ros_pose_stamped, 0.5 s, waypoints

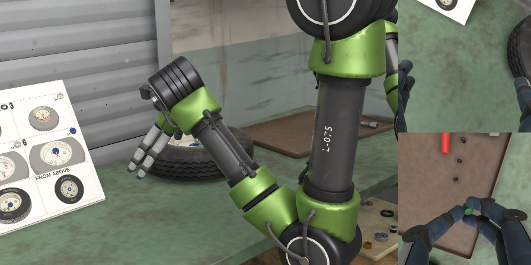R 552 -479 158, 20 -11 -97, -96 -21 -17, 0, tips 0 -8 145, 12 10 147, -12 3 145. L 509 219 152, 59 0 -81, 28 -94 20, 126, tips 0 76 145, 12 -74 147, -12 -74 146. Base. Camera -344 849 505, 72 -63 -29, -66 -75 -4
right_pose: {position: {x: 0.5515, y: -0.4791, z: 0.1578}, orientation: {x: -0.770, y: 0.628, z: -0.112, w: 0.019}}
right_gripper: {position: 0.0000}
right_thumb: {thumb_x: 0.0000, thumb_y: -0.0085, thumb_z: 0.1453}
right_index: {index_x: 0.0115, index_y: 0.0103, index_z: 0.1469}
right_middle: {middle_x: -0.0115, middle_y: 0.0033, middle_z: 0.1454}
left_pose: {position: {x: 0.5087, y: 0.2194, z: 0.1524}, orientation: {x: 0.937, y: 0.165, z: 0.303, w: 0.052}}
left_gripper: {position: 0.1261}
left_thumb: {thumb_x: 0.0000, thumb_y: 0.0756, thumb_z: 0.1452}
left_index: {index_x: 0.0115, index_y: -0.0739, index_z: 0.1467}
left_middle: {middle_x: -0.0115, middle_y: -0.0737, middle_z: 0.1464}
base: {forward: 0.0000, left: 0.0000, turn_left: 0.000}

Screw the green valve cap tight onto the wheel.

right_pose: {position: {x: 0.5153, y: -0.4626, z: 0.1729}, orientation: {x: -0.740, y: 0.660, z: -0.126, w: 0.028}}
right_thumb: {thumb_x: 0.0000, thumb_y: -0.0058, thumb_z: 0.1439}
right_index: {index_x: 0.0115, index_y: 0.0054, index_z: 0.1449}
right_middle: {middle_x: -0.0115, middle_y: 0.0029, middle_z: 0.1455}
left_pose: {position: {x: 0.5092, y: 0.2194, z: 0.1521}, orientation: {x: 0.937, y: 0.165, z: 0.303, w: 0.052}}
left_thumb: {thumb_x: 0.0000, thumb_y: 0.0757, thumb_z: 0.1449}
left_index: {index_x: 0.0115, index_y: -0.0736, index_z: 0.1466}
left_middle: {middle_x: -0.0115, middle_y: -0.0736, middle_z: 0.1467}
base: {forward: 0.0001, left: -0.0001, turn_left: 0.000}
